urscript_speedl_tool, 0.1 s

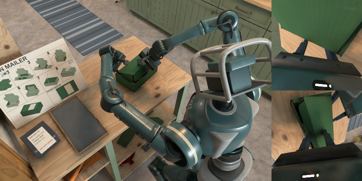R 24 799 825, -37 87 32, -66 -49 57, 43. L -94 859 880, 31 88 37, -58 48 -66, 57. Base. Camera 1761, -1 77 63, 100 2 0

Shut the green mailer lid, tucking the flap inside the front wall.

speedl(in_tool([-0.001, -0.023, 0.014, 0.00, 0.00, 0.00]), a=5) # right
rq_move(157) # right
speedl(in_tool([0.000, 0.000, 0.000, 0.00, 0.00, 0.00]), a=5) # left
rq_move(122) # left
set_base([0.000, 0.000, 0.00])
